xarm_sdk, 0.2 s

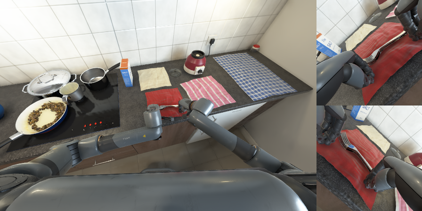R 492 -168 917, 3 1 -100, 94 34 3, 0, tips 16 46 124, 24 51 125, 6 49 125, -13 48 121. L 463 2 917, 4 -1 -100, -100 -5 -4, 0, tips 16 -43 123, 24 -54 125, 6 -52 125, -13 -51 121. Base. Head -2 55. Camera 122 -2 1520, 57 -2 -82, -3 -100 0
right.set_servo_cartesian([491.7, -168.0, 916.9, 178.2, -0.2, 109.8])
right.set_gripper_position(0)
right.move_thumb(15.5, 46.0, 123.5)
right.move_index(23.8, 51.4, 125.2)
right.move_middle(5.6, 48.8, 125.1)
right.move_ring(-12.6, 47.7, 121.1)
left.set_servo_cartesian([462.9, 1.7, 916.9, -177.6, -0.4, -87.3])
left.set_gripper_position(0)
left.move_thumb(16.3, -42.9, 123.3)
left.move_index(24.1, -53.9, 124.7)
left.move_middle(5.6, -51.9, 124.8)
left.move_ring(-13.0, -51.4, 121.1)
base.move(0.0, 0.0, 0.0)
head.move(-1.9, 55.1)

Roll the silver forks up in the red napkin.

right.set_servo_cartesian([491.8, -168.0, 916.6, 178.2, -0.2, 109.8])
right.move_thumb(22.2, 81.9, 104.4)
right.move_index(21.8, 28.0, 114.1)
right.move_middle(5.6, 37.5, 118.5)
right.move_ring(-13.1, 47.6, 121.1)
left.set_servo_cartesian([462.8, 1.8, 916.8, -177.6, -0.4, -87.3])
left.move_thumb(17.4, -46.4, 122.3)
left.move_index(24.1, -51.8, 123.6)
left.move_middle(5.6, -50.8, 124.1)
left.move_ring(-13.5, -52.1, 121.1)
base.move(-0.1, 0.0, 0.0)
